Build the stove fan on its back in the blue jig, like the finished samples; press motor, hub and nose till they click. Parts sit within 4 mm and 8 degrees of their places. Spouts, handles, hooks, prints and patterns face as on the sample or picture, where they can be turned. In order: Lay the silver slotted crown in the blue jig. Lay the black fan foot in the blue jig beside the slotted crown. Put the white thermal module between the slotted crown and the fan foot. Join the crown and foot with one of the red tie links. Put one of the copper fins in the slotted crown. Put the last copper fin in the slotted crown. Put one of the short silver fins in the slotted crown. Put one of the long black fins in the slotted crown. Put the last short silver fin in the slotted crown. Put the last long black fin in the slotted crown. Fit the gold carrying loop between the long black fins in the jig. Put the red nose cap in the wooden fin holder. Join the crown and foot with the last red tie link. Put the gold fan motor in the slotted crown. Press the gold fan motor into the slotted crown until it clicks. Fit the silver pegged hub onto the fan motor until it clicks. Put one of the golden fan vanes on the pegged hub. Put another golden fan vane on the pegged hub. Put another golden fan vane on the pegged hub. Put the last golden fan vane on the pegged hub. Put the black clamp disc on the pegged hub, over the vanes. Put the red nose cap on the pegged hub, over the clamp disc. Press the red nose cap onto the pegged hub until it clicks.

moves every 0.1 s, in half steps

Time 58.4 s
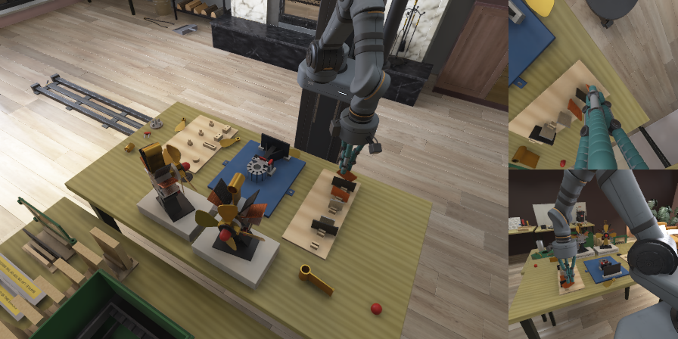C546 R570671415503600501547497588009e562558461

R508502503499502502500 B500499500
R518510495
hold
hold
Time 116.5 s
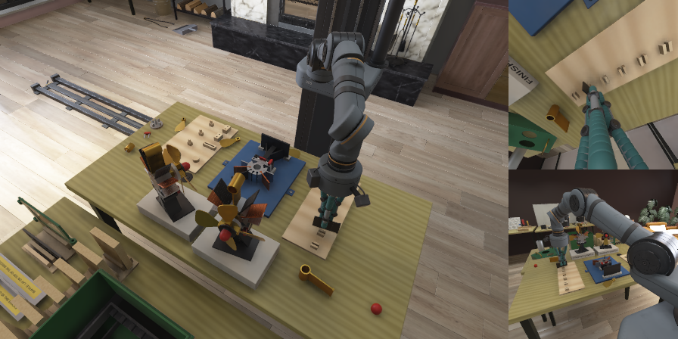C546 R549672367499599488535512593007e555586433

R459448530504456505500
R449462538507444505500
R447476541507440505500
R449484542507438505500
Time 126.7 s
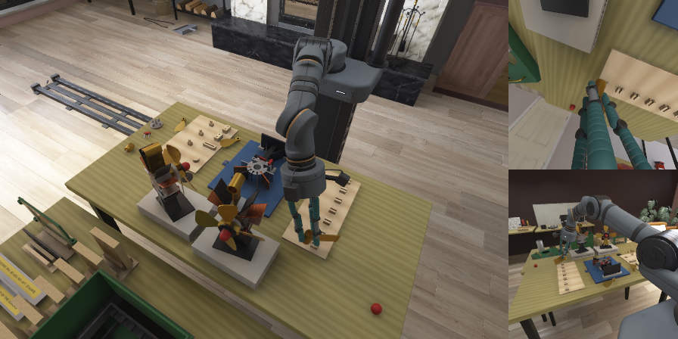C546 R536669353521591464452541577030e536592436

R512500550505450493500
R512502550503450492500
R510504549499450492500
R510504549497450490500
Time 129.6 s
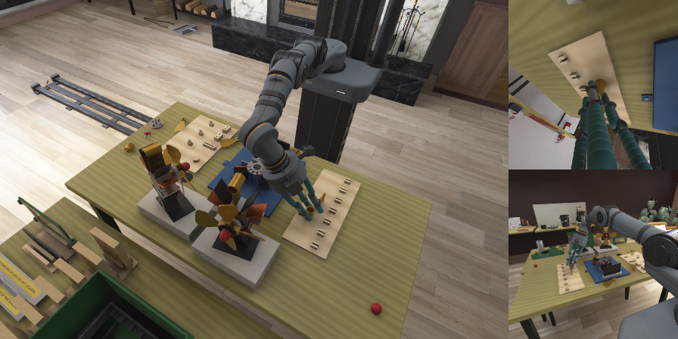C546 R541676377553584490417554516030e523602438

hold
R498502499
R498502499
hold
R498502499499500502512
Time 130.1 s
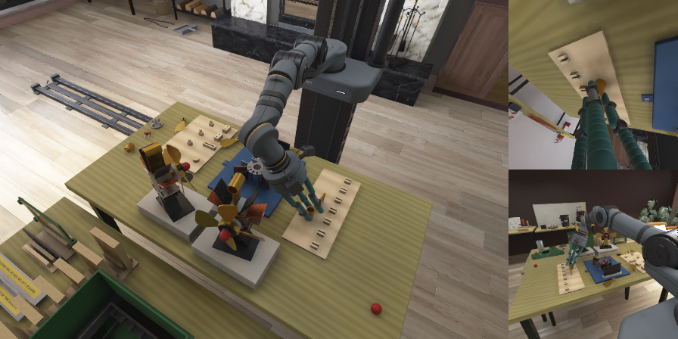C546 R542676377553584490417554515030e523602438

hold
hold
hold
hold
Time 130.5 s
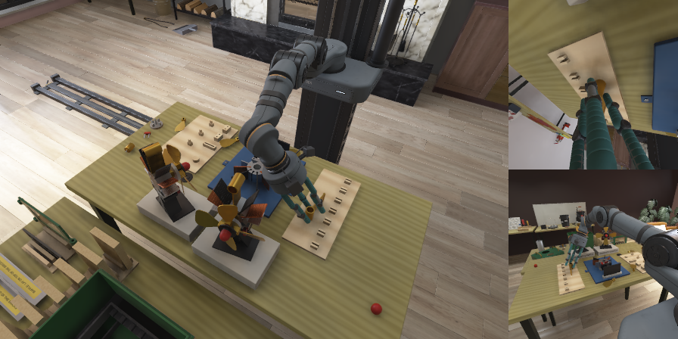C546 R541677377553584490417554515042e523602438

hold
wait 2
R500470500
R502442501502502501500
R504438508508512513500
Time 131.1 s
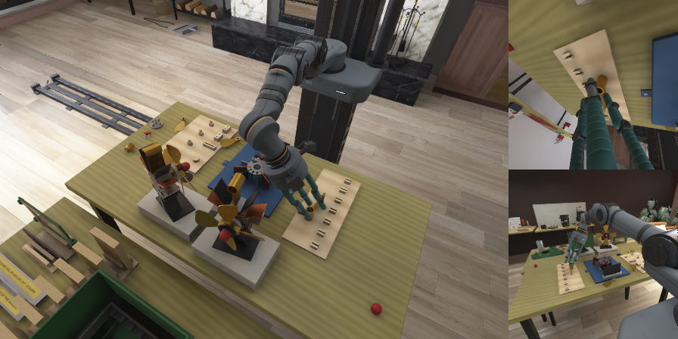C546 R541670377552585490417553516042e524598439

R510448514517522524500
R513468516520526531500
R512488518519528533479
R510502517516532533500e551462511
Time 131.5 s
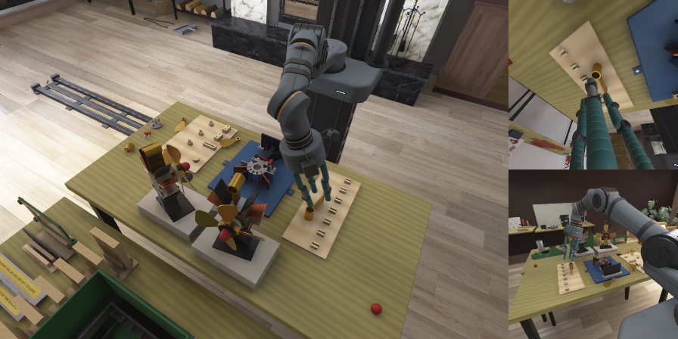C546 R544663380532595494413532538042e534584442

R509508519516532533500
R509514519513532534500
R510520514510530531500
R508530510506520523500
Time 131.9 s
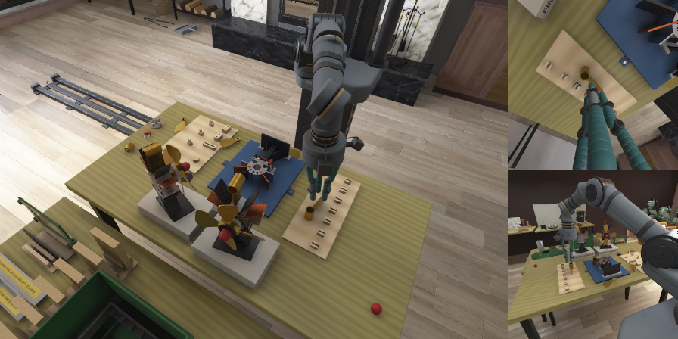C546 R546666384507600498420507560021e545579443

R503538507504512515500
R500526503
hold
R502500501
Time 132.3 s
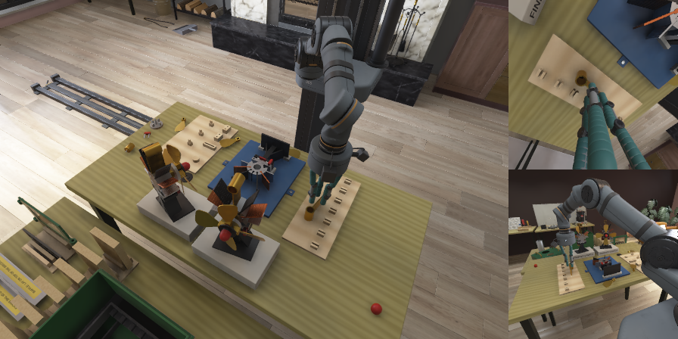C546 R546671385500600500423500564021e548581441

hold
R500502500
R497514500
R496526502
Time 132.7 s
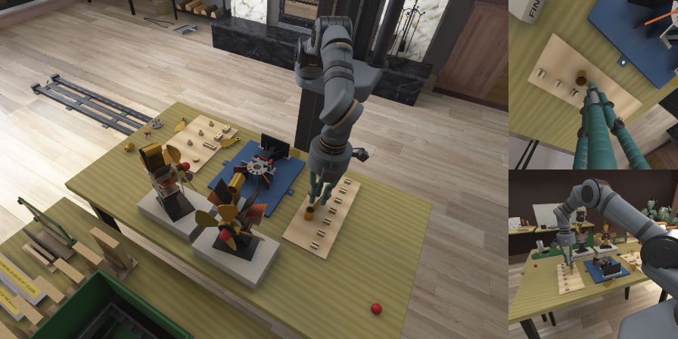C546 R546672385500600500423500564021e548581441

R497530500
R500526500
R500516500
hold
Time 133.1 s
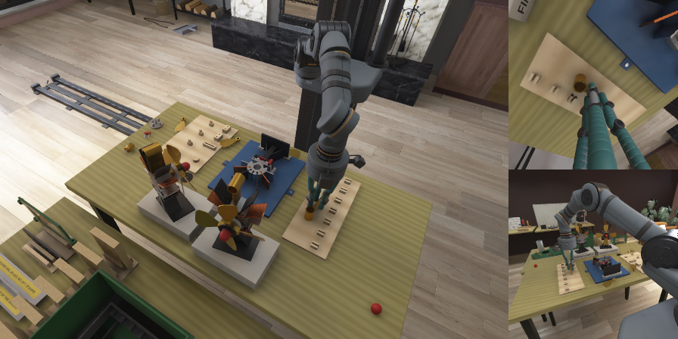C546 R546678385500600500423500564021e548583440

R500500500
hold
R500500500500500500479
hold
R500502500
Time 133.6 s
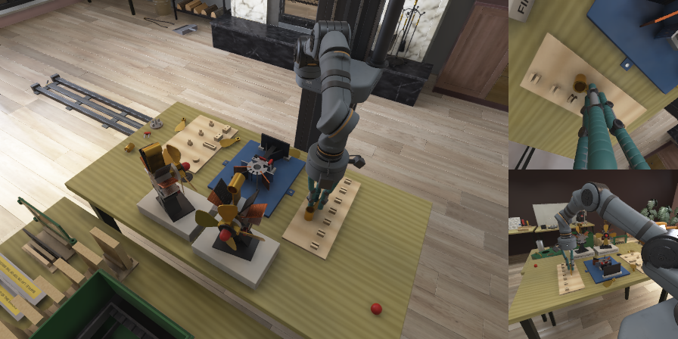C546 R546678385500600500423500564014e548583440

R500500500
hold
hold
R496474502
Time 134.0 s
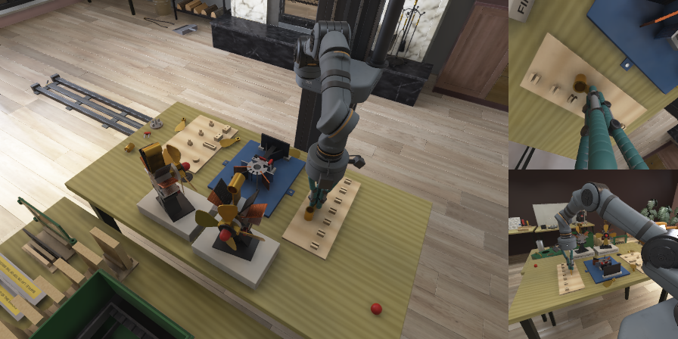C546 R546678385500600500423500564008e548583440

R485450507
R460448516500496500500
R433460526500494500500
R414470532500494500500
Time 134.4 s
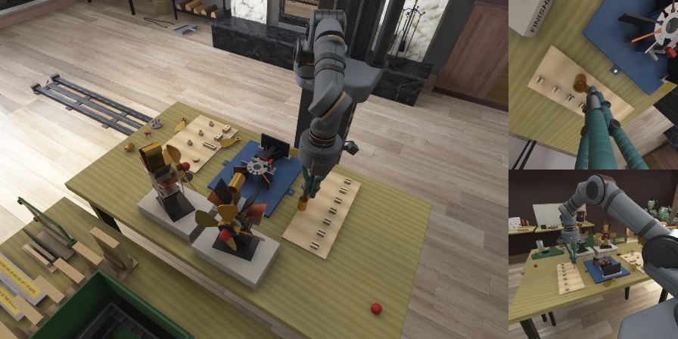C546 R538668388500600499422500562007e543577445

R410476535501492498500
R410478535503492500500
R408478533502492501500
R407480535502492501500
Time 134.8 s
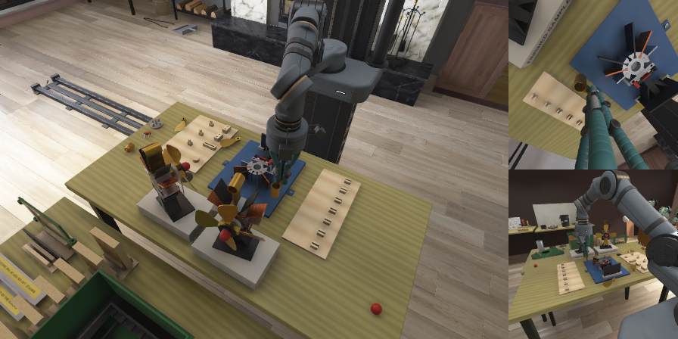C546 R518663396501600500418501557007e532574451

R407484535500492500500
R411492533500492500500
R418502530499494502500
R443520521500496503500
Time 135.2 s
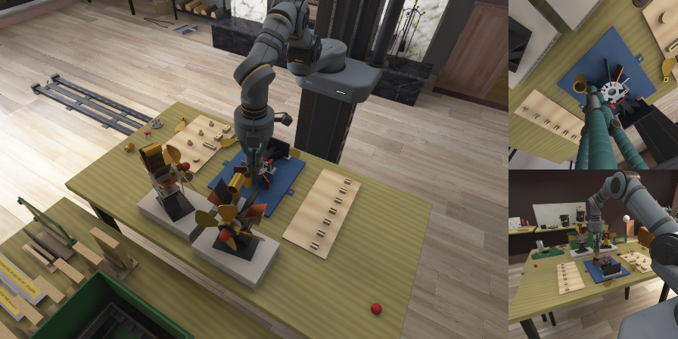C546 R498661403501600499415501552007e521574457

R472534512
R490526503500498500500
R497508500
hold
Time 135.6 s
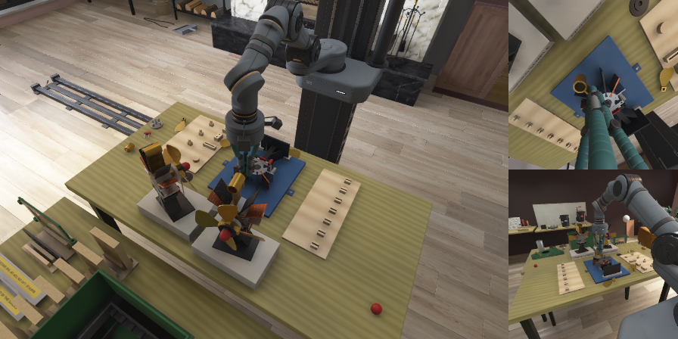C546 R494666405500600500414501551007e518576457

hold
R501506498
R502512497499500502500
R503512500
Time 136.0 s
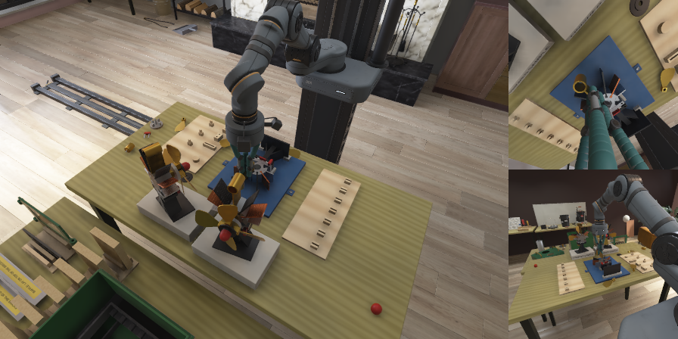C546 R494667405500600499414500551007e518576457

R502508501
hold
hold
R500500500
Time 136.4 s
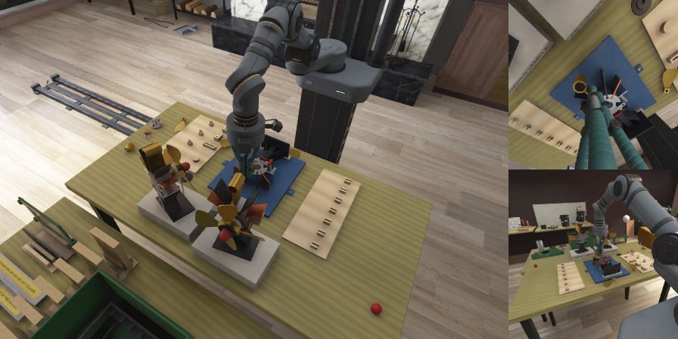C546 R494668405500600499414500551007e518576457

hold
R500502500
R500514500
R500526500
R500532500
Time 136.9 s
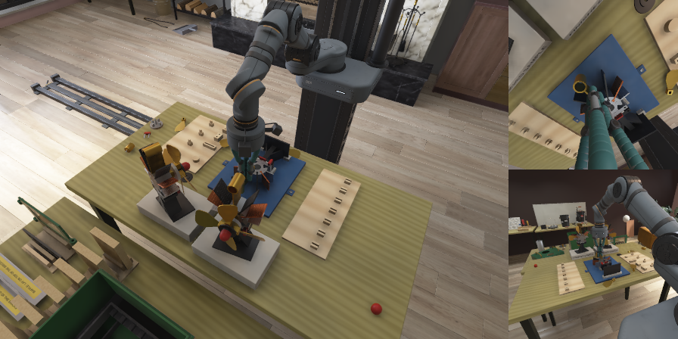C546 R494672405500600499414500551007e518577456

R500530500
R500524500
R500518500
R500510500
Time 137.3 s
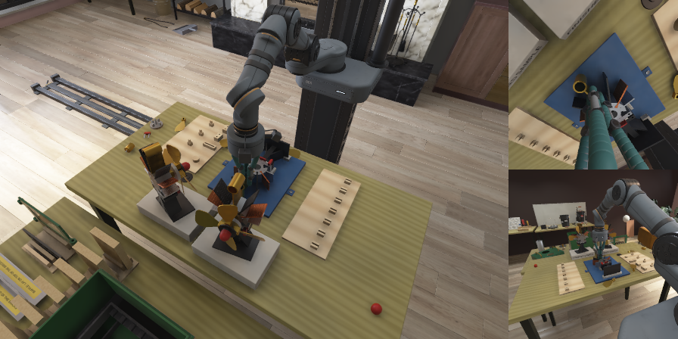C546 R494677405500600499414500551007e517579455

R500502500
hold
hold
R500500500500500500510
R500500500500500500509
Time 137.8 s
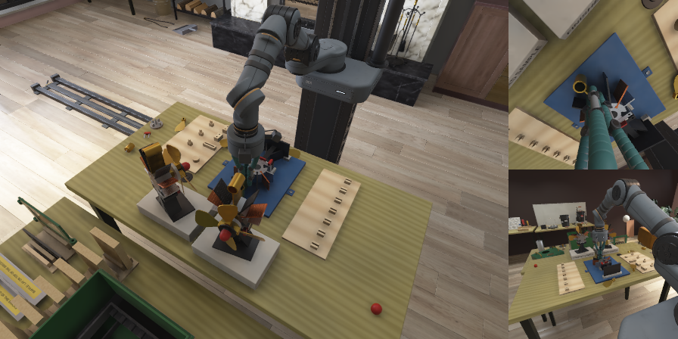C546 R494677405500600499414500551010e517579455

hold
hold
hold
hold
R501470498
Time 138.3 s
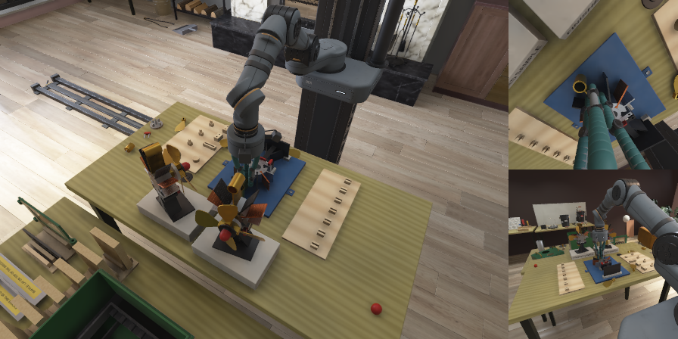C546 R494676405500600499414500551016e517579455

R507440493498502499500
R530436467490508498500e516480511
R556450441483516496500
R572472426480520493500
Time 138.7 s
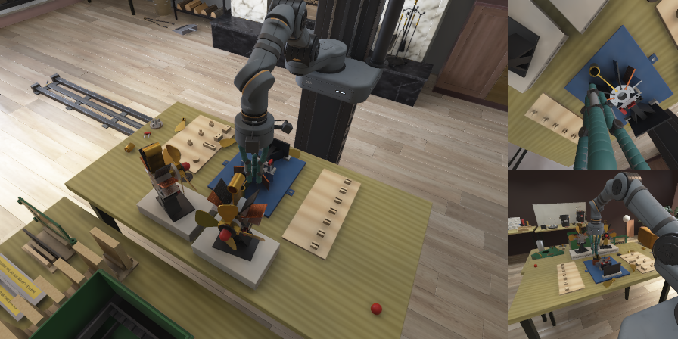C546 R502664396502599490419507558016e521575457

R577488417477522491523
R579496419476522488500
R577498417475522487500
R577498417475524487500
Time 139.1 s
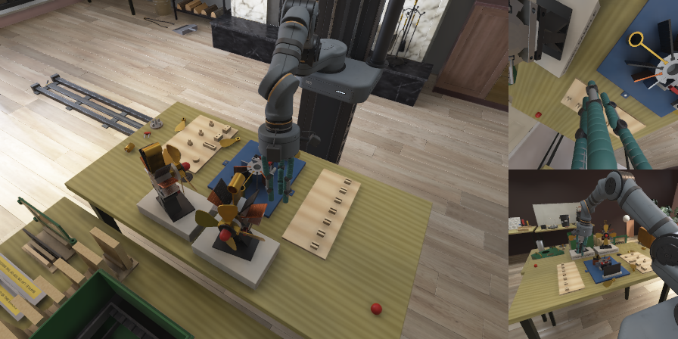C546 R519663378506596472431524568035e529575453

R577498417476522486500
R579498416476522486500
R579498416476522486500
R580498417477520484500
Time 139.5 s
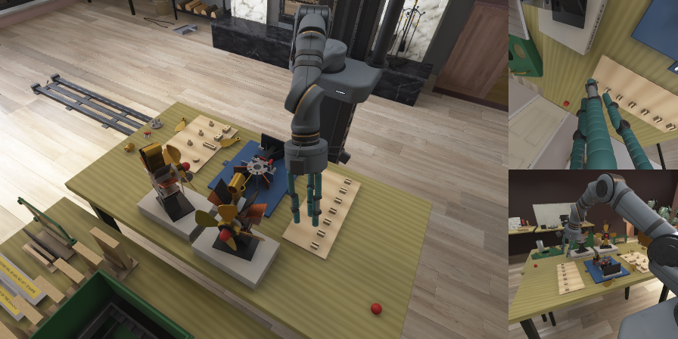C546 R537662360510589456446543573039e536577449

R577498417477520481500
R576498416477520481500
R577496417477518481500
R577498417477518481500
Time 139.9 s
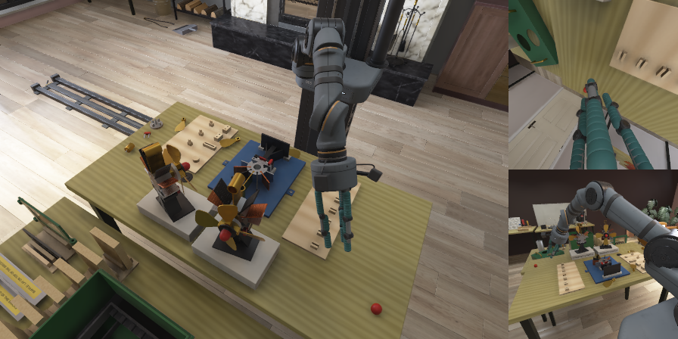C546 R554661342515579440464561571039e544582442

R576502416478518480500
R572514418479516481500
R566528424481514482500
R549546434485510487500
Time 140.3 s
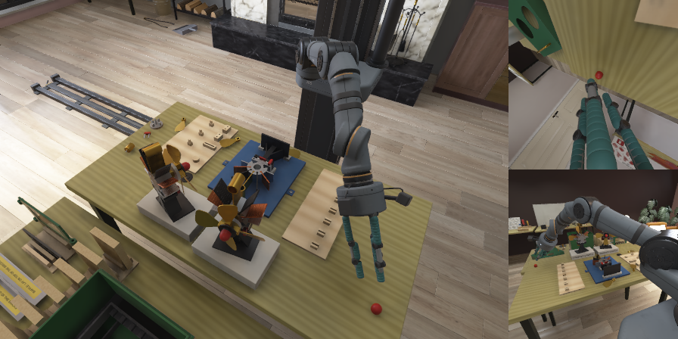C546 R569665325518568429481573565039e553593434

R533560445489506492500
R518564461493504495500
R507558476
R500536490
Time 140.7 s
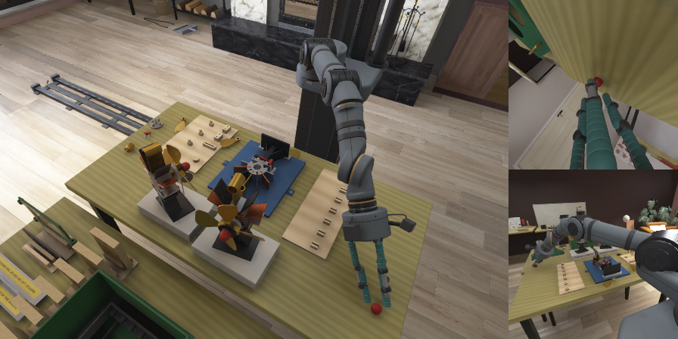C546 R573678318518565426485576563039e557608428

hold
hold
hold
R499510492
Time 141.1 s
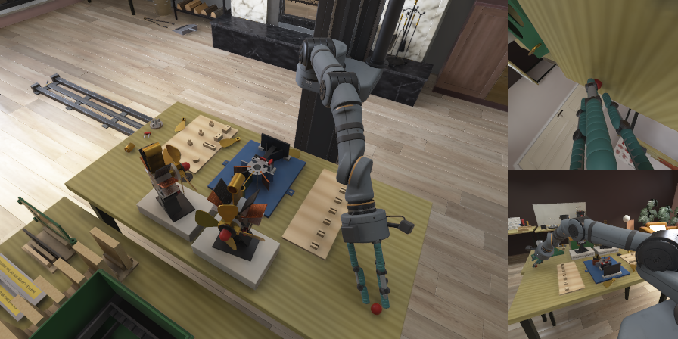C546 R572678318518565426485576563039e557610428

R497520483
R498522479
R502518480498502499500
R504512488
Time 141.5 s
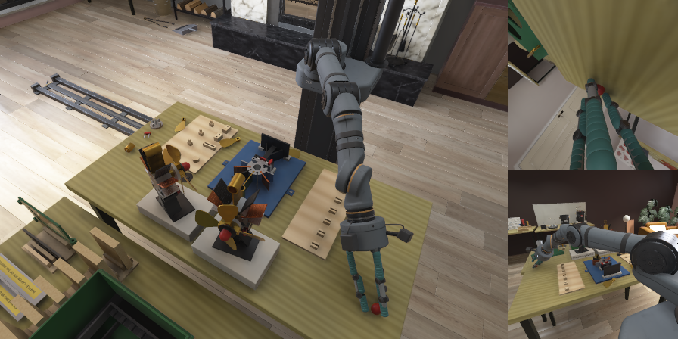C546 R571681314517564425486577562039e559616425

hold
hold
R505508493
R505504493500498500500
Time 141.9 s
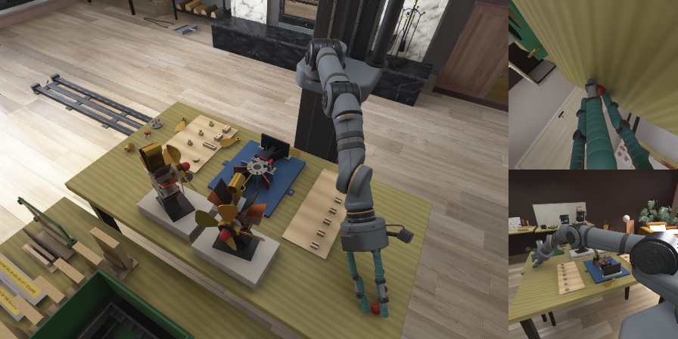C546 R572681314517564425486576563039e559617425

hold
hold
hold
R502504497500500500477
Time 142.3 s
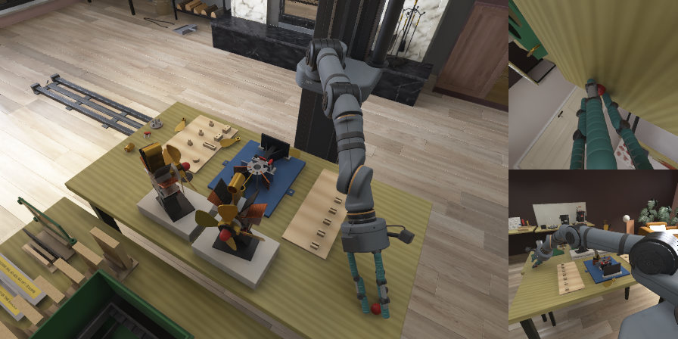C546 R572681313517564426485577563039e560617425

R502506497
hold
hold
R498502499
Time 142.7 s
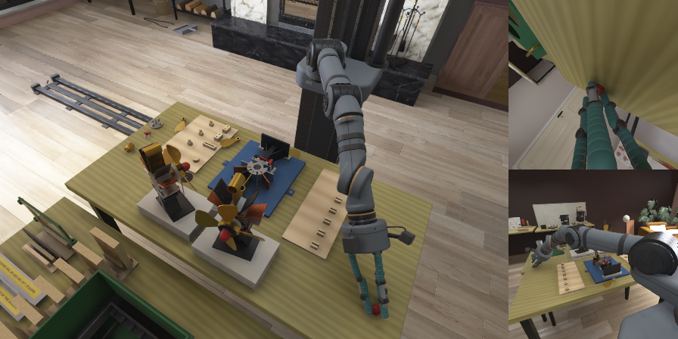C546 R572682313518564426485576563028e560618425

hold
hold
hold
hold
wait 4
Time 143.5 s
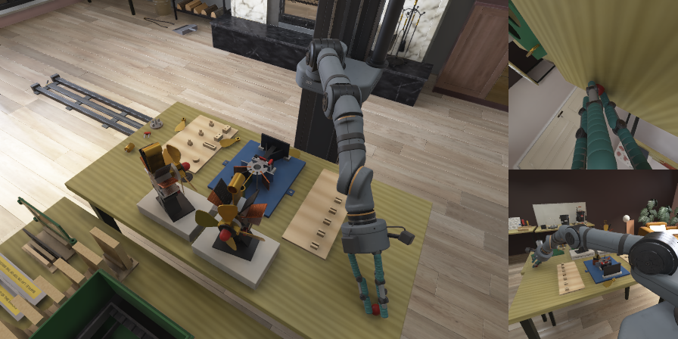C546 R572682313517564425485577563028e560618425

R499478509500498500500
R496456524502494501500
R489454554504488501500
R488470584506480502500
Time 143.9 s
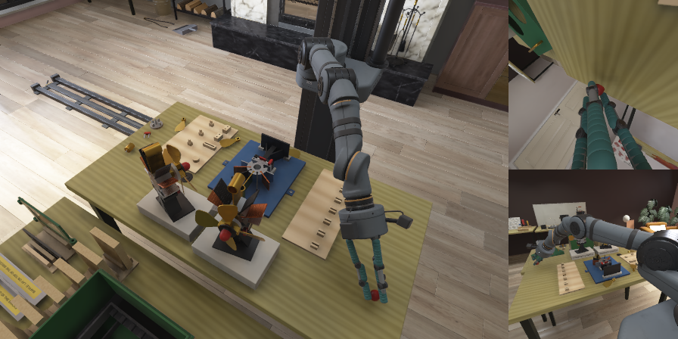C546 R571675321521566427481575563028e555608429

R484484599506474502500
R484490603506472499500
R487494606506472499500
R489494607506472499500
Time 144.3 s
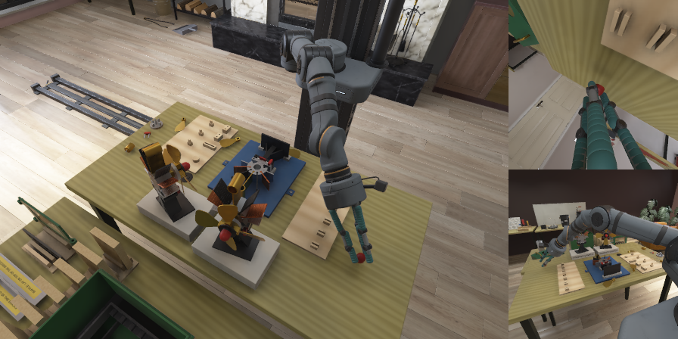C546 R567672344533568434468573560028e542601445

R487494606506472499500
R484496606503472500500
R484494606501472498500
R485494605502472497500
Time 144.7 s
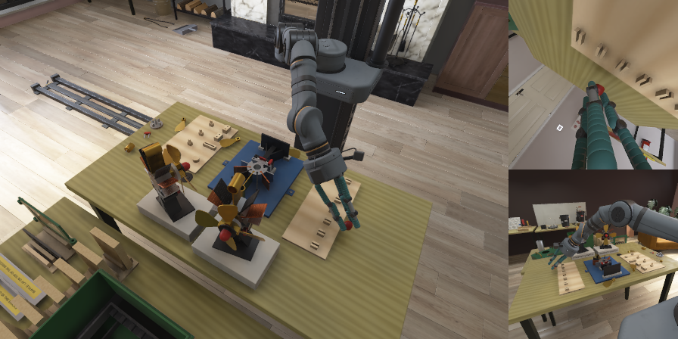C546 R564671367545569442457573554028e533597462

R485494605502472497500
R485494605501472496500
R486494607498472496500
R484496606498472496500
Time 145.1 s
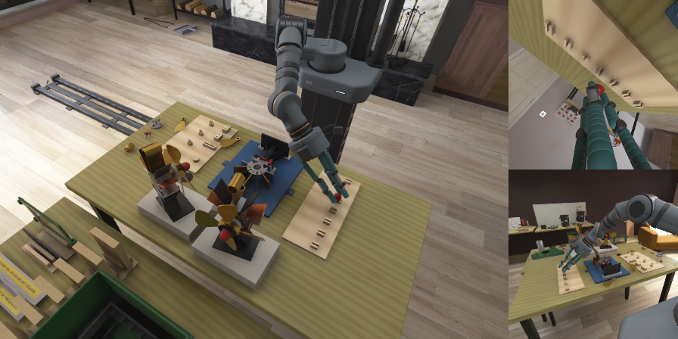C546 R561670390556567451449574543028e527594476

R485504602499472494500
R487512591499474494500
R491530562498482496500
R495546531500490497500
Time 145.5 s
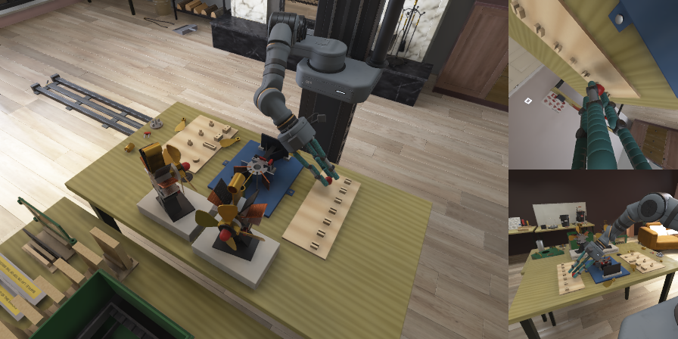C546 R558674406565564459445577534028e522594485

R500544510
R499528502
R499512502
hold
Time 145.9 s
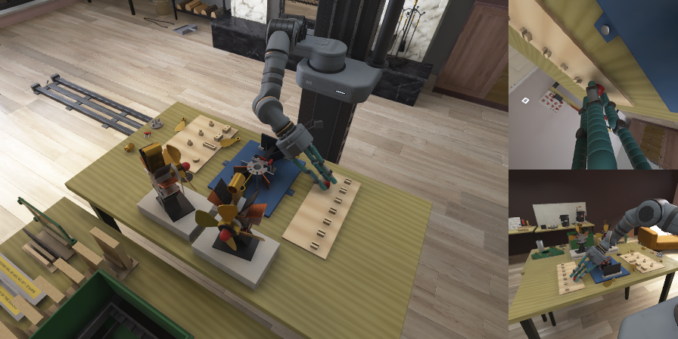C546 R558679407565564460446577534028e521598484

R500502500
hold
hold
hold
R500500500500500500512
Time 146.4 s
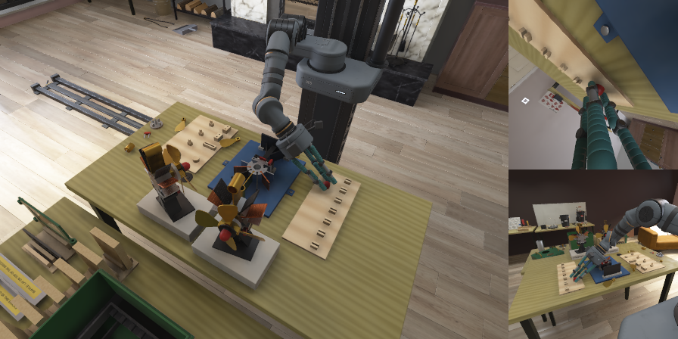C546 R558680407565564460446577534028e521598484

hold
hold
hold
hold
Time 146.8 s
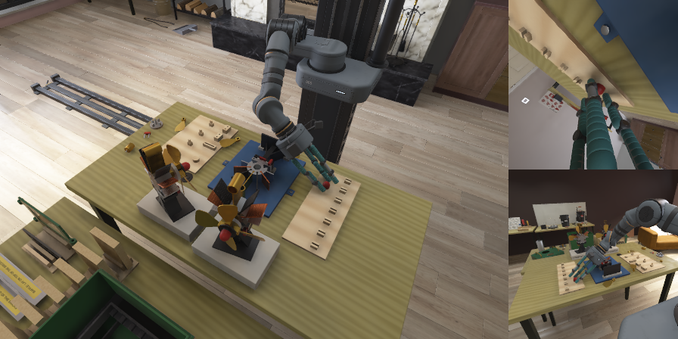C546 R558679407565564460446577534040e521598484

hold
R496478502505502503500
R492454504511506505500
R486438510521512512500e514436515
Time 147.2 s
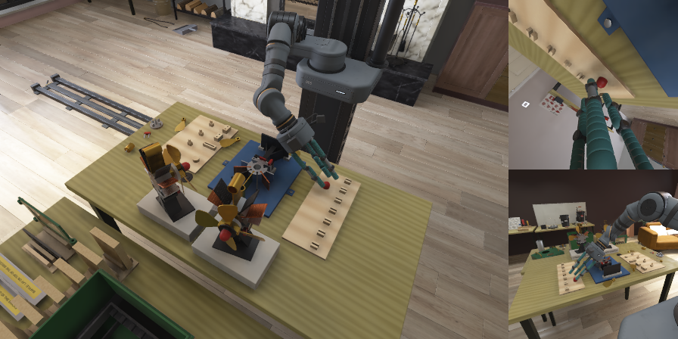C546 R557673408562568461445573540040e522593485

R480436515530516516500e517424514
R476434517533520519500e515420506
R474436516534522521500e518426503
R473434518533524523500e520440499
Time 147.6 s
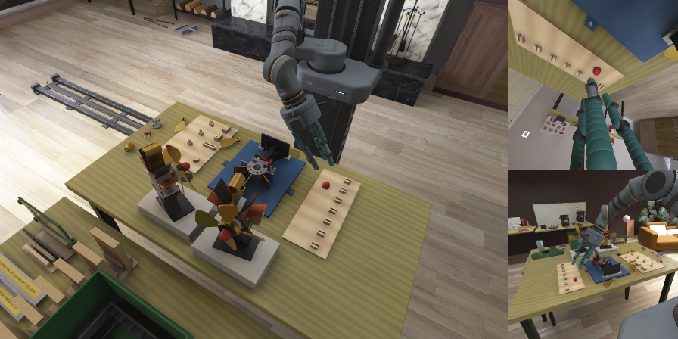C546 R552659411546584471444552564040e525577487

R473434518533524523500
R473438518530524523500
R475448514526524523500
R480466511521518519500
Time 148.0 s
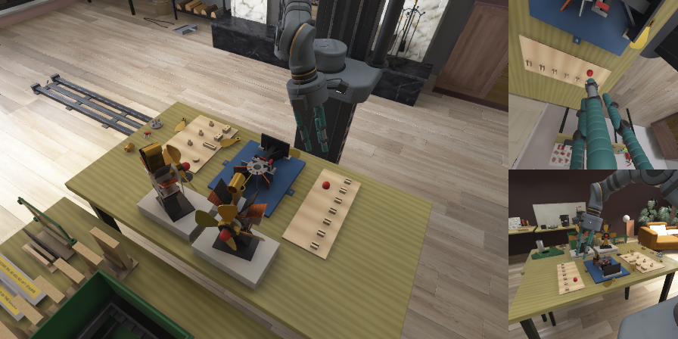C546 R546646415527595483451529582040e529567486

R489486509514512515500
R495498504507506507500
hold
hold
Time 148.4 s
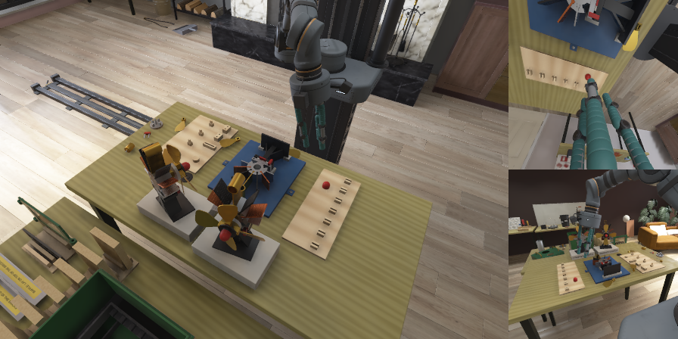C546 R545645416522597486453523585040e531566484

R500500500
hold
B500492500
B500479500
R495498504 B500465500
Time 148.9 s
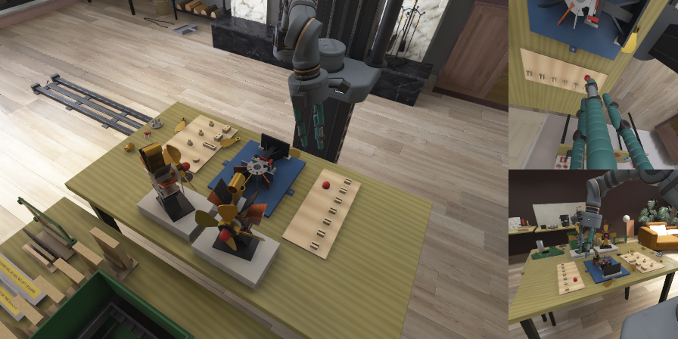C546 R542645417522597487452522585040e528566486

B500453500
B501445501
B501442501
B500443501
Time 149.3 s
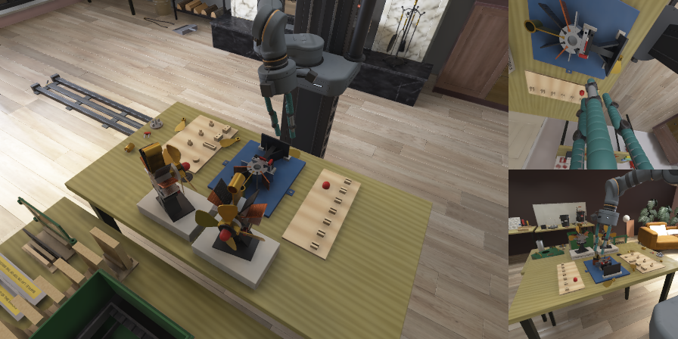C546 R522645430522597487452523585040e508566498

B500447500
B500455500
B500467500
B500481500
